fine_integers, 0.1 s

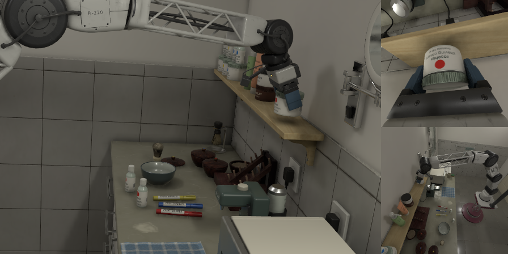R 1084 320 393, 42 0 -91, 0 100 0, 76. Camera 546 -1101 713, 18 95 -27, 98 -16 9
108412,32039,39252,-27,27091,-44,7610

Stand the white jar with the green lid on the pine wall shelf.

109766,32057,38584,-26,27057,-37,6817
